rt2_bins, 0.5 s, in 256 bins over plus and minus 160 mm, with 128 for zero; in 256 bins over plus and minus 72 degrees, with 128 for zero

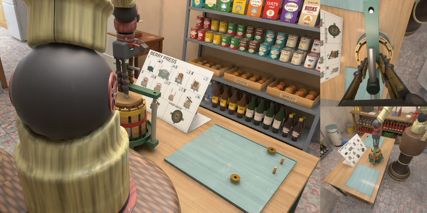R 534 362 256, 0 0 -100, -100 -8 0, 31. Base. Camera -144 -268 678, 72 50 -48, 59 -81 4

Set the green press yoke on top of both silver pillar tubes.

0 128 128 121 128 128 128 254 128 128 128
